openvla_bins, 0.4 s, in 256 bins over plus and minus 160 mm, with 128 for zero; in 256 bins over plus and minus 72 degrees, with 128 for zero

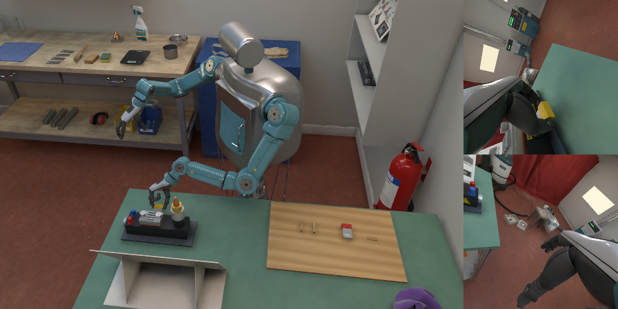R -463 -105 1803, 1 77 64, -84 35 -41, 96, tips 15 -12 123, 21 106 124, 4 106 125. L -317 223 1671, -4 96 28, 99 7 -11, 21, tips 14 -22 124, 14 -70 125, 6 -45 63. Base. Camera 1283, -1 -77 -64

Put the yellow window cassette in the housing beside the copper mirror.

128 128 128 128 128 128 255 128 128 128 128 128 128 128 128 128 127 131 125 128 128 128 15 128 128 128 128 128 128 128 128 128 128 128 128
